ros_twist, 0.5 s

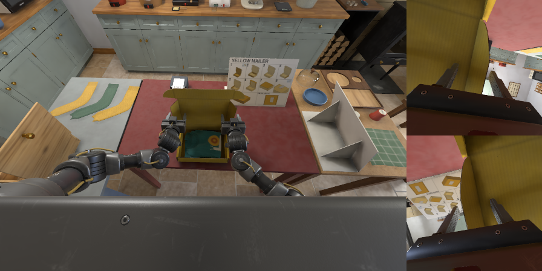R 599 -141 185, 94 0 -34, -1 100 0, 70. L 607 137 187, 94 -4 -34, 4 100 0, 70. Base. Head 0 60. Camera 117 0 825, 50 0 -87, 0 -100 0

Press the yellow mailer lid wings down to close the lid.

right_twist: {linear: {x: 0.003, y: -0.020, z: 0.060}, angular: {x: 0.00, y: -0.04, z: 0.22}}
right_gripper: {position: 0.064}
left_twist: {linear: {x: 0.002, y: 0.021, z: 0.059}, angular: {x: 0.00, y: -0.04, z: -0.20}}
left_gripper: {position: 0.064}
cmd_vel: {linear: {x: 0.000, y: 0.000}, angular: {z: 0.000}}
head: {pan: 0.00, tilt: 0.00}
